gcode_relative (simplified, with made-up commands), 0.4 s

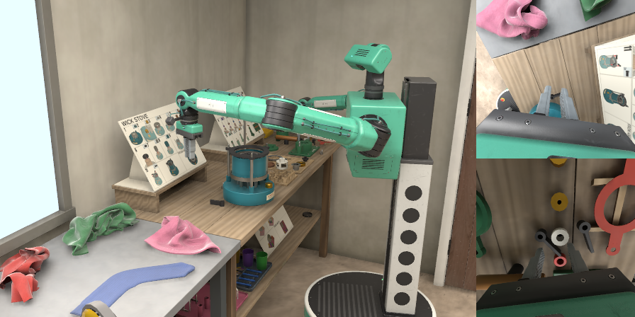R 348 -796 807, 0 0 -100, -99 12 0, 44. L 727 316 1028, 0 1 -100, 74 -67 0, 18. Base. Camera 256 2037 1570, 16 -94 -30, -99 -17 0

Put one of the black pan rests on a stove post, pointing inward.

T1 G91 G1 X12.7 Y-1.3 Z-7.3
